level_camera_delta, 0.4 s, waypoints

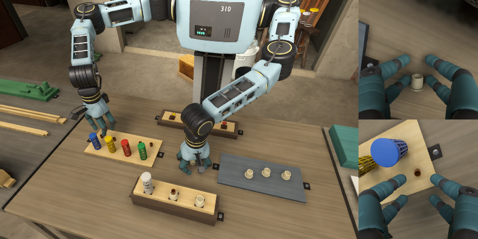R -291 549 534, 0 100 0, -80 0 60, 34, tips 19 -25 131, 19 25 131, -19 25 131, -19 -25 131. L 42 582 382, -1 100 3, -99 0 -14, 21, tips 19 18 132, 19 -19 131, -19 -20 131, -19 20 131. Base. Camera 598, -1 69 72, 100 1 0

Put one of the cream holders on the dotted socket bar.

Rt500500500i500500500m500500500r500500500 L500502503500506500489t500495499i500506499m500506499r500494499 B500500500
